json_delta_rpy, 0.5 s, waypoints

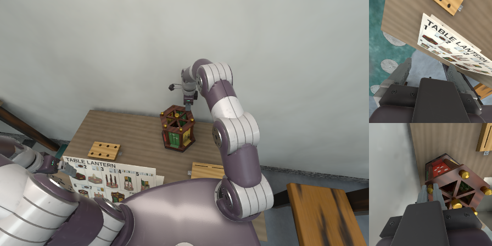R 568 -151 238, 1 1 -100, -97 23 -1, 16. L 280 420 311, -1 -1 -100, 0 -100 1, 94. Base. Camera 13 -13 920, 55 -12 -83, -21 -98 0

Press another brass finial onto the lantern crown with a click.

{"right": {"position": {"x": -0.5, "y": 0.3, "z": -4.5}, "grip": 0.00}, "left": {"position": {"x": -0.3, "y": -0.1, "z": 0.1}}}
